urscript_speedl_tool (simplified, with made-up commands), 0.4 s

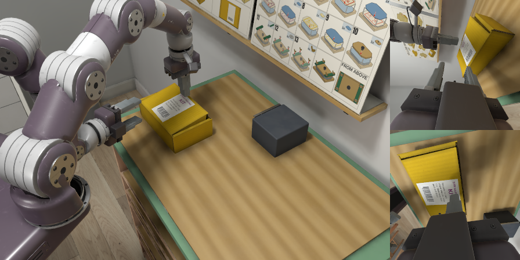R -71 686 944, 0 100 -1, 84 0 55, 0. L -206 663 830, 60 17 78, -11 98 -14, 50. Base. Camera 814, -4 67 74, 100 6 0

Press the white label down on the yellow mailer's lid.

right: speedl(in_tool([0.004, 0.001, 0.013, 0.00, 0.00, 0.00]), a=5)
right: rq_move(255)
left: speedl(in_tool([0.000, 0.000, 0.000, 0.00, 0.00, 0.00]), a=5)
left: rq_move(118)
set_base([0.000, 0.000, 0.000])
